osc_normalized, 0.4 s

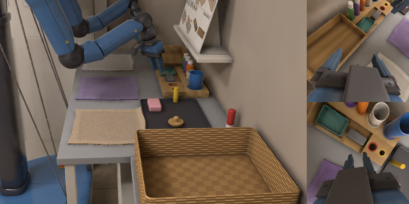R 544 -3 88, 32 13 -94, 66 -74 13, 30. L 521 323 126, 36 -56 -74, -84 -54 0, 94. Base. Camera 361 -1495 624, 10 90 -42, 99 -9 4

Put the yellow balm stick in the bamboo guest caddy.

[-0.018, -0.332, 0.001, 0.130, -0.121, -0.413, 0.29, 0.000, 0.000, 0.000, 0.000, 0.000, 0.000, -1.00, 0.000, 0.000, 0.000]
